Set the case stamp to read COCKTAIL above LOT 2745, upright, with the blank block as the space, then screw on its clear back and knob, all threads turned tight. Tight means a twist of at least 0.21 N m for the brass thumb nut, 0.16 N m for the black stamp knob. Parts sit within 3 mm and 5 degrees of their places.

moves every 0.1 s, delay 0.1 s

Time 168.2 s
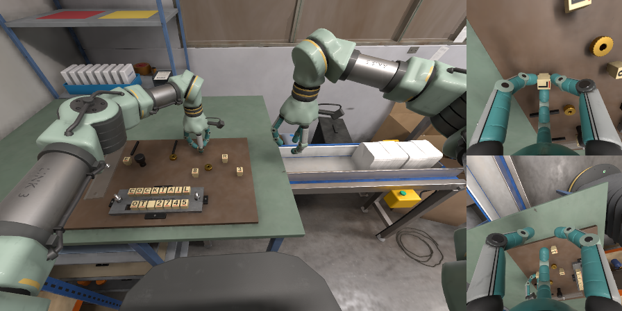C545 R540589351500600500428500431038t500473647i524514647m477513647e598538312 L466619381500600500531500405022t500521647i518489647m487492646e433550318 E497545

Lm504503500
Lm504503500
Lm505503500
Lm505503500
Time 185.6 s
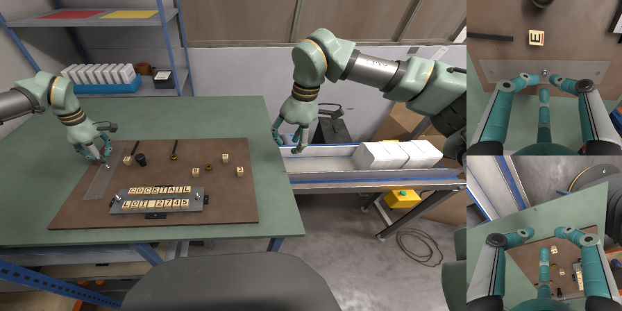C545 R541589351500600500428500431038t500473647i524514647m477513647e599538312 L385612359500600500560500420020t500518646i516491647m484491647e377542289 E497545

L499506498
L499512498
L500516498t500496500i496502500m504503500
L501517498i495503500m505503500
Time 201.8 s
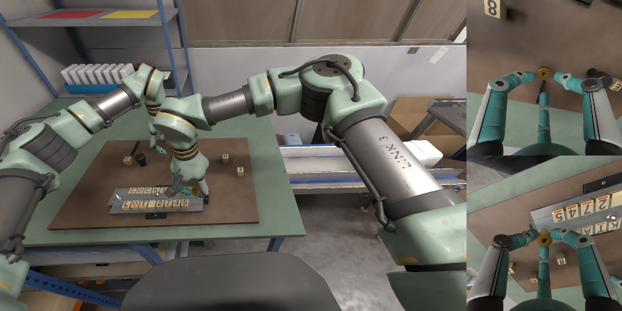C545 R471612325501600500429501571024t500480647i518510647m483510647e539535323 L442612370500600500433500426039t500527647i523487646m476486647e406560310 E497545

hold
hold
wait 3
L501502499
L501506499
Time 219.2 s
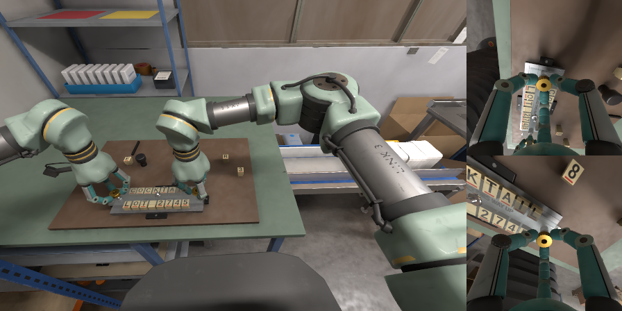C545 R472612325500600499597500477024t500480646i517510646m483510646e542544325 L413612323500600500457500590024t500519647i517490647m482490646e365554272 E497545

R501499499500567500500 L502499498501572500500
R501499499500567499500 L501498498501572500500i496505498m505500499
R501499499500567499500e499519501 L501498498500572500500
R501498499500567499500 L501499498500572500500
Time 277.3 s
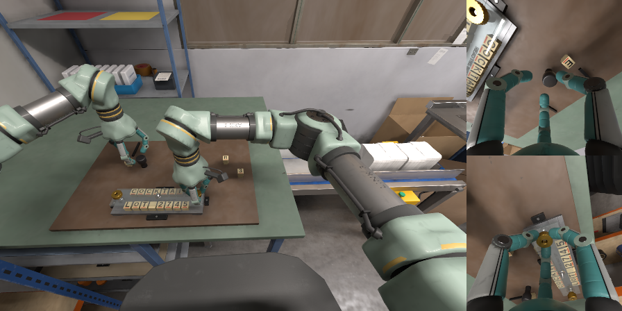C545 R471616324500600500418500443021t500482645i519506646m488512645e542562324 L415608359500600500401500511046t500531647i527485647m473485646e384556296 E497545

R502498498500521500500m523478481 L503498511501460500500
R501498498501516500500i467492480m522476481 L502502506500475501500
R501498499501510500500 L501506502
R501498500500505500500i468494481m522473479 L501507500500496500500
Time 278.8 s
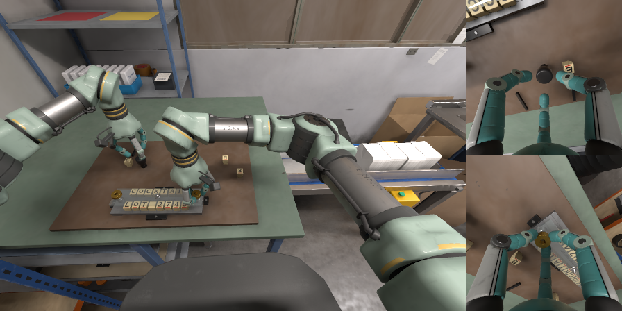C545 R470616324500600500406500465019t500478646i498515640m488510645e540563324 L415610363500600500404500473046t500531647i527485647m473485646e387559298 E497545

Rt501525487i496487496m516470480
Rt501525486i503486499m519492489
Rt500523488i503489501m521507493
Rm522507492
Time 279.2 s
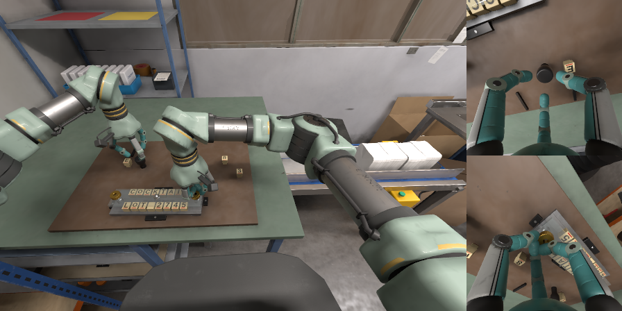C545 R470615324500600500405501470012t500483646i491501633m491487637e539563323 L415610362500600500404500474046t500531647i527485647m473485646e386558298 E497545

Rt500524487i498492498m523505490
Rt500526486i496491497m525504490
R497499496t500521490i501494502m519507496
R499500498t500518493i504496504m515507498
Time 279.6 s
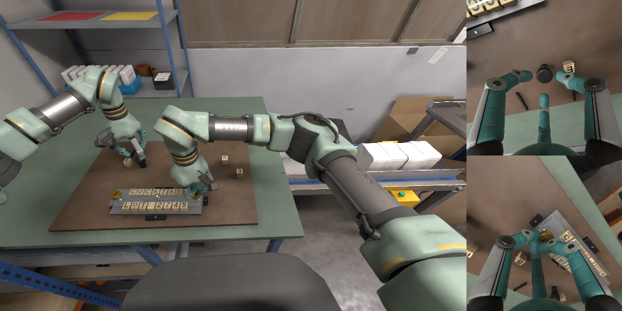C545 R471615325500600501405501470012t500483648i491501635m492487640e540563324 L415610362500600500404500474046t500531647i527485647m473485646e386558298 E497545

R501500499t500515493i509499506m511509499
R503499499t500501497i520505509m499515503
R503497499t500492499i528510511m488521506
R502494498t500490499i530511511m485521506
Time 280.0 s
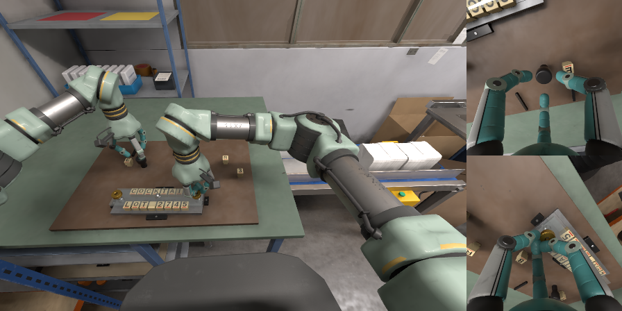C545 R472614326500600501405500469010t500480647i502504639m486500644e542562324 L415610363500600500404500474046t500531647i527485647m473485646e387559298 E497545

R502494497499497500500i530513510m487516505
R502494496500494500500i527512508m494509502
R501496496500489500500i524511506
R500497496500484500500i517507504m500502500
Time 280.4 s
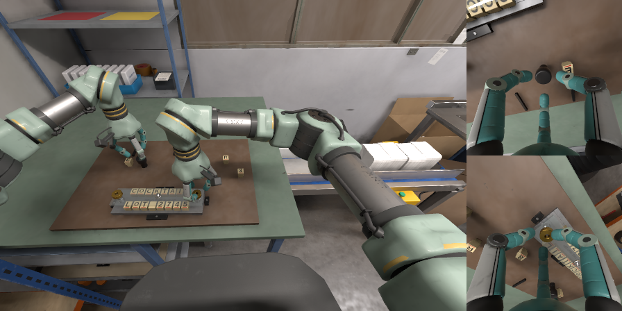C545 R472612325500600500407500464040t500474647i529516648m477512647e542561324 L415610363500600500404500474046t500531647i527485647m473485646e387559298 E497545

R500497497500480500500i497499500
R500498497500477500500i490496499
R500499497500475500500i490496498
R500499498500476500500i494497499
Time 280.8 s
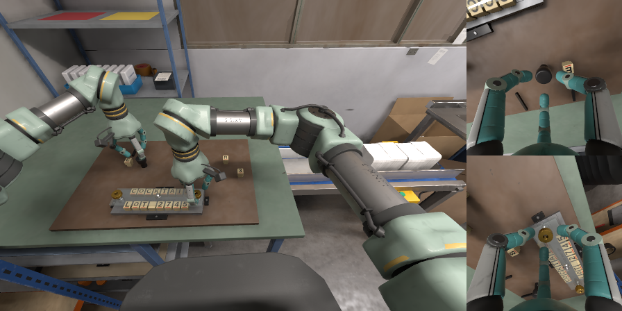C545 R471612324500600500419500441038t500474647i525514647m477513647e542558325 L415610363500600500404500474046t500531647i527485647m473485646e387558298 E497545

R501501499500480500500
R501503499500486500500
R501505499500492500500
R501506499
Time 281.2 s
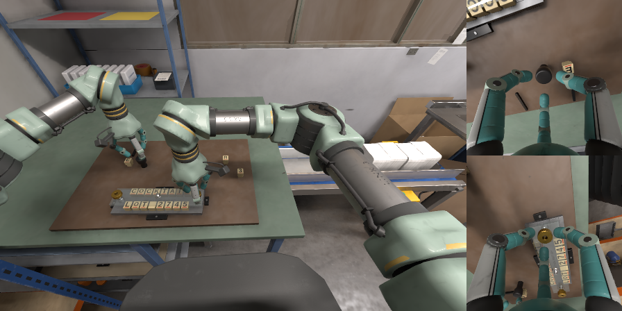C545 R471613325500600500433500426036t500474647i523513647m477513647e541557325 L415610363500600500404500474046t500531647i527485647m473485646e387558298 E497545

R501506498
R501506498
hold
R501501499
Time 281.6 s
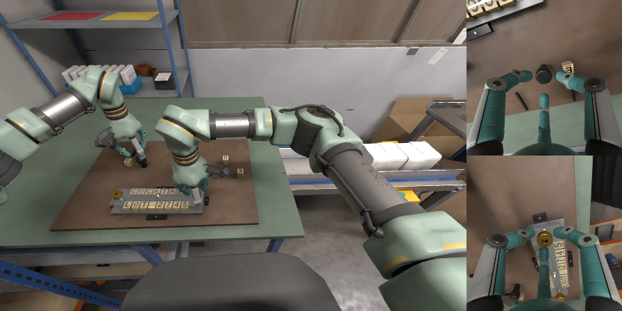C545 R471615324500600500433500426036t500474647i523513647m477513647e541559325 L415610363500600500404500474046t500531647i527485647m473485646e387559298 E497545

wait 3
R502499499t500503500i497498500m503499500
Rt500505500i495497500m505497500
Rt500505500i495497500
Rt500505500i495497500m505497500
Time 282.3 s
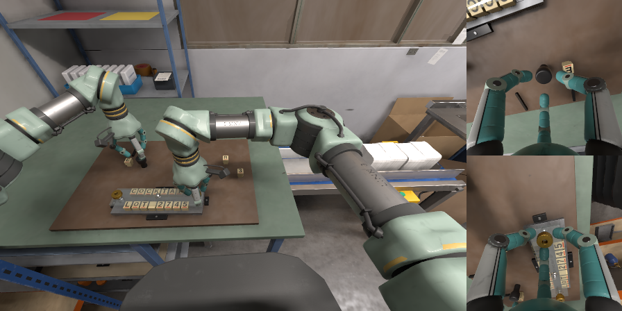C545 R471615324500600500433500426027t500479647i519511647m481511647e542559325 L415610363500600500404500473046t500531647i527485647m473485646e387558298 E497545

Rt500505500i495497500m505497500
Rt500505500i499500499m501500499
R501500499t500505498i492496496m508496496
Rt500514492i480489488m519489488
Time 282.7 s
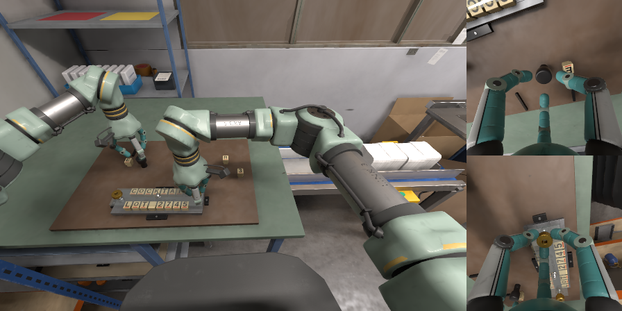C545 R471615324500600500433500426024t500482647i518510647m482510647e542559325 L415610363500600500404500474046t500531647i527485647m473485646e387558298 E497545

R500500498500502501500t500521487i471483480m529483480
R500499497500506501500t500523486i470482478m530482478
R500498497500511501500t500522487i470483479m529483479
R499498497500514500500m529483480
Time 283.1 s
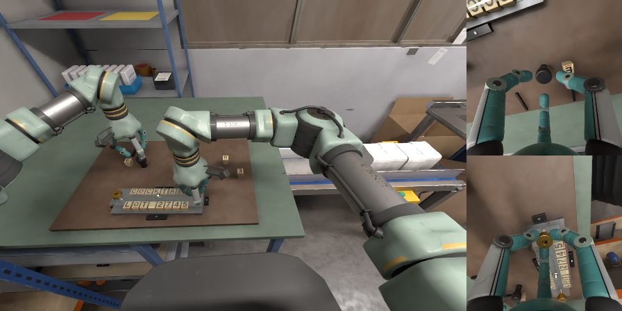C545 R471616324500600500427500432021t500482646i517508646m485510646e542560324 L415610363500600500404500474046t500531647i527485647m473485646e387558298 E497545

R499498497500516500500i469485479m528483480
R499498496500517500500t500523487
R499498496500516500500i468488479m525482481
R499498496500514500500
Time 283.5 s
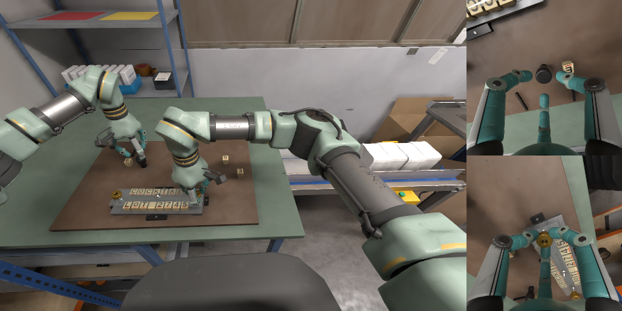C545 R471616324500600500416500446021t500481646i519505646m487511645e541561324 L415610362500600500404500474046t500531647i527485647m473485646e387558298 E497545

R499498496500510500500i466491480m523480482
R499498496500507500500
Ri465493480m522478482
Rm521477481
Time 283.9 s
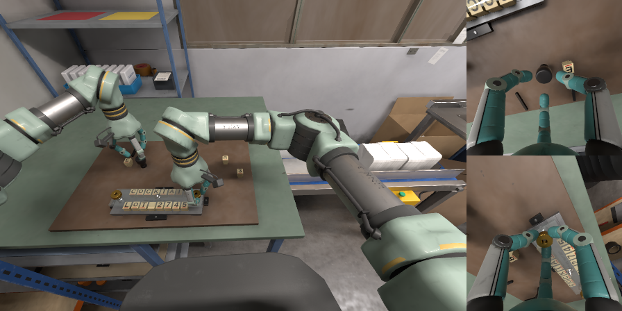C545 R471616324501600500412501453021t500481646i518504646m487512646e540561324 L415610362500600500404500474046t500531647i527485647m473485646e386558298 E497545

hold
Ri467495480m523476480
Ri467496481m523475480
R499498499
R500498499
R501498499t501525486i466497481m522474480
R503498499500503501500
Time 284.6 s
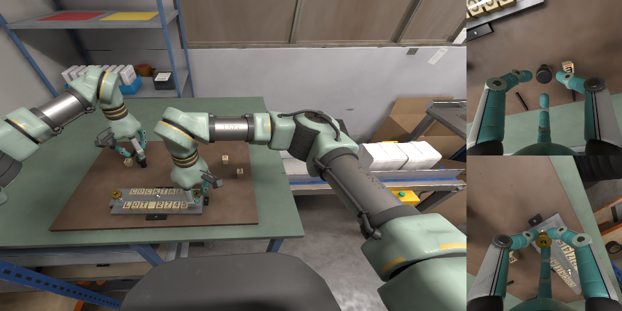C545 R471616324500600500412501453021t500481646i517504646m485512646e541562324 L415610363500600500404500474046t500531647i527485647m473485646e387559298 E497545

R504498499500506501500t501525486i466498481m522473479
R505499500500509500500
R505499500500509500500t501524486m523471478
R504499500500507500500
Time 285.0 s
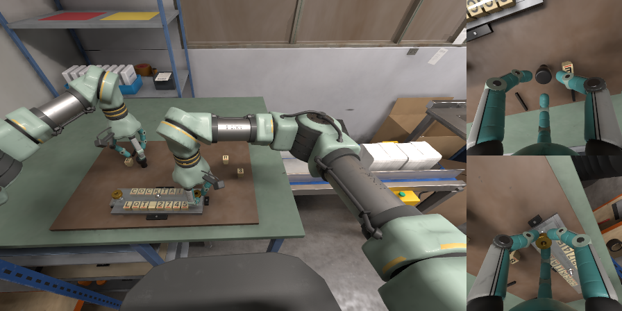C545 R472616324500600501409500458020t500483646i515505646m484513646e542562324 L415610363500600500404500474046t500531647i527485647m473485646e387559298 E497545

Rt501523487i468498481m523468478
hold
Rt501522487i468500482m522467477
hold
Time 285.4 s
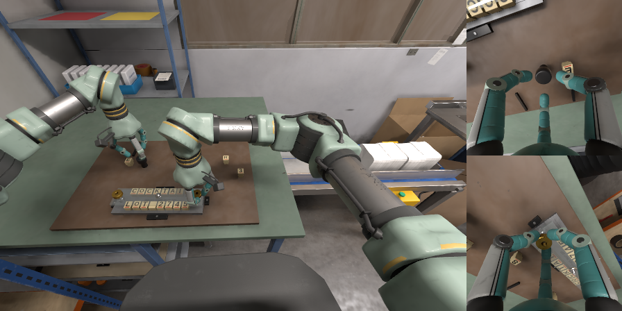C545 R472616324499600501408499461020t500483645i515505645m484514646e543563324 L415610363500600500404500473046t500531647i527485647m473485646e387558298 E497545

hold
Rt501522487i468501482m522465477
hold
hold
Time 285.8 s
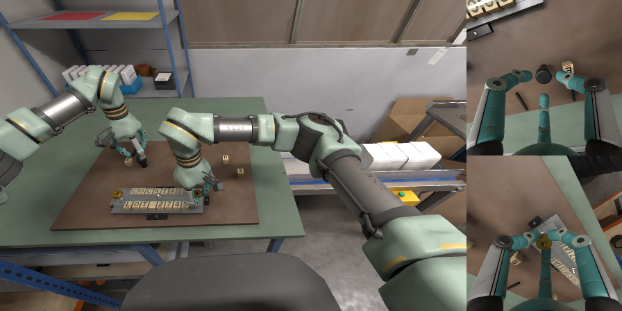C545 R472616324499600501408499461020t500483645i514507646m483514647e543563325 L415610363500600500404500474046t500531647i527485647m473485646e387558299 E497545

R501499501t500512494i483500492m517482489 L502502500
R498499502t500499500i500499500m502503500 L503506500
R494497502500501500500t500494502i502497500m498521506 L502512500
R494496500t500492502i502497500m494521506 L500516499t500496500i496502500m503501500
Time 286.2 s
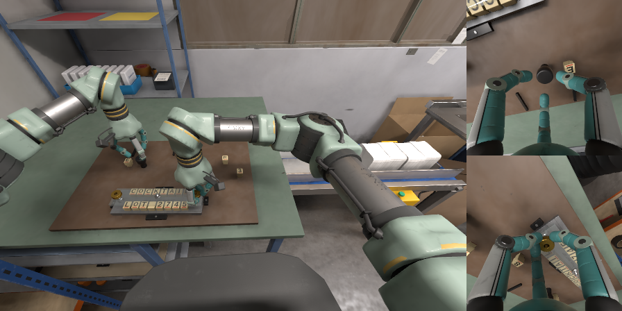C545 R472616324500600500407500462018t500486644i517510646m484494642e541563324 L415611363500600500404500474046t500531647i527485647m473485646e386560299 E497545

R496491498t500494501i500499499m496515503 L499517499t500495500m504502500
R501483499t500496500i499501499 L500515498t500495500i496503500
R511469501t500498500i499502499m500505500 L502509498t500495500i496503500m504502500
R525459503t500497500i502503499m499504500 Lt500495500i496503500m504502500
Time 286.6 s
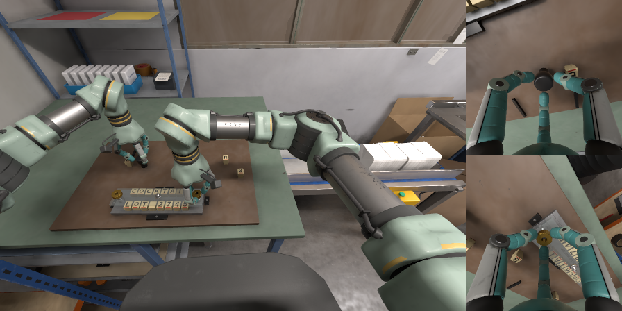C545 R472611324500600500407500463030t500478645i519509646m478514647e543559325 L416618363500600500404500473035t500525647i522488647m477487646e388563298 E497545

R542453505t500496501i504504500m499502500 Lt500495500i495502500m504502500
R555453508t500496501m498499500e549472501 Lt500499500i498501500m504502500
R563460509i503502501 Lt500498499i497501499m502501499e502499502
R564469509 Lt500496498i495503497m504502498
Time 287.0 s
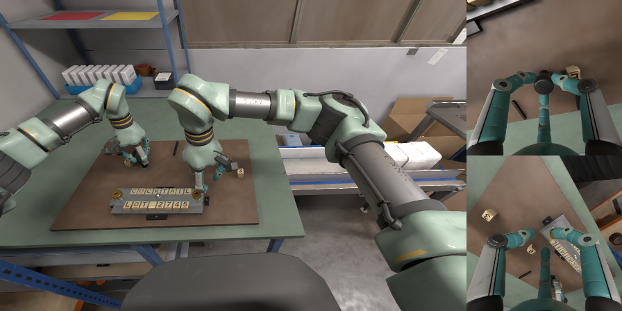C545 R488594327500600500407500463037t500474646i523513646m477515647e558548325 L416617363500600500404500474031t500523647i520488647m480488647e387562298 E497545

R555480508t500499500
R542491505 Li496503498
R525498502i500501500
hold
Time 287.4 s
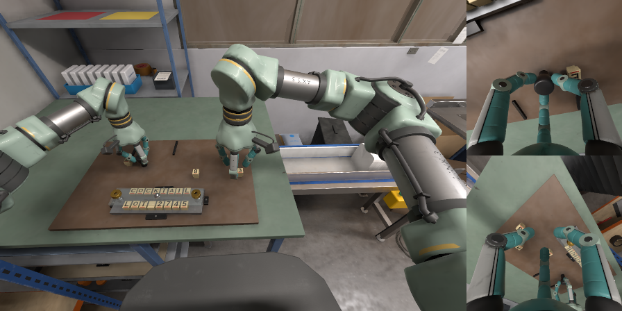C545 R503590330499600500407500463038t500473646i523513647m477514647e572545323 L415617363500600500404500474030t500522647i520488646m480488646e387562298 E497545

hold
hold
Rm500499500
hold
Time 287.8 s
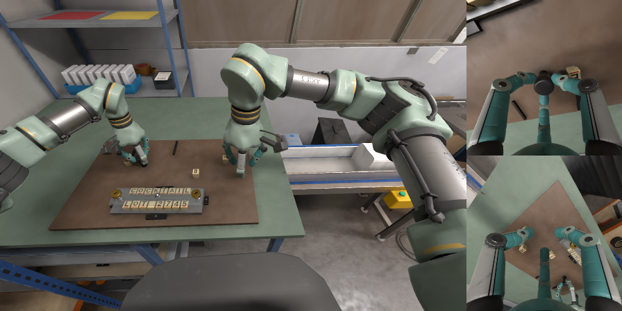C545 R505590330500600500407500463038t500473646i523514647m477514647e573545323 L415617363500600500404500474030t500522647i520489646m480488646e387562298 E497545

hold
L501488499
L502476497
L507459490
L514448479500498501500
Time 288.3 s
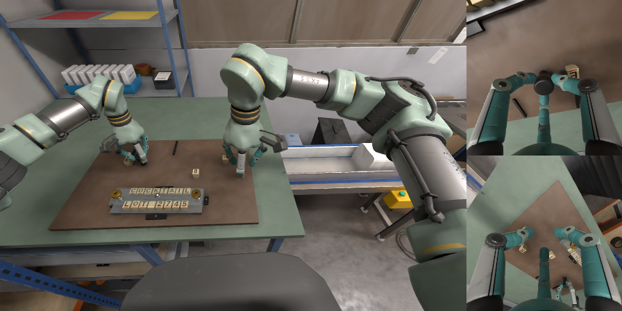C545 R505590330500600500407500463038t500473646i523514647m477513647e573545323 L416613363500600500404500473030t500522647i520489646m480488646e386558298 E497545

L523449465500497501500
L531459453500495500500
L538476443500495500500
L542488438500494500500
